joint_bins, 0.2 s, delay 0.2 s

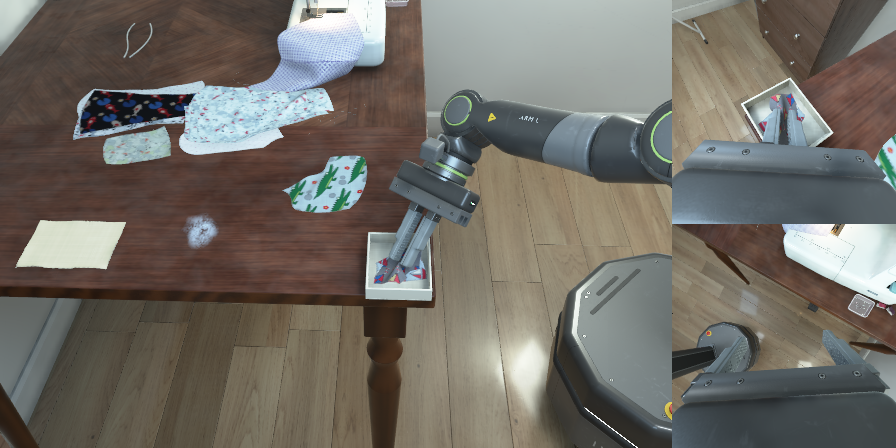R joints 51 -6 71 27 -109 127, 619 0 995, 1 43 -90, 98 -16 -7, 110. L joints -19 42 94 -4 -83 -75, 252 636 781, -10 71 -70, 99 14 0, 10. Torso joints 770. Camera -195 1112 1464, 56 -45 -69, -66 -75 -4

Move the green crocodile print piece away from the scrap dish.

128 128 128 128 128 128 255 128 128 129 128 127 128 69 128
